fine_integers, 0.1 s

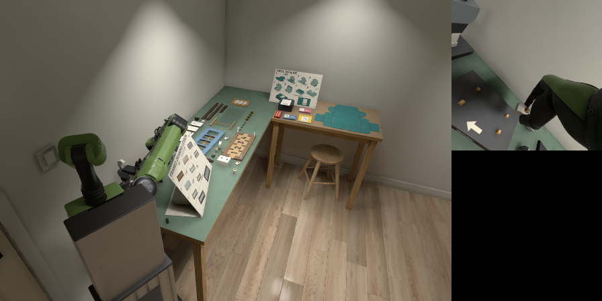R 572 -494 94, 17 -25 -95, 88 47 4, 7, tips 15 30 124, 16 61 126, 7 44 67, -10 42 59. Base. Camera -728 142 1072, 60 -57 -57, -68 -73 2
57233,-49388,9420,14776,24390,-1817,738,1478,3026,12401,1550,6130,12561,655,4399,6665,-1009,4212,5918,0,0,0

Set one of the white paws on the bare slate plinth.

57265,-49337,6926,14756,24399,-1758,0,1495,3581,12258,1663,5559,12435,650,4399,6677,-1008,4209,5927,-3,0,-2
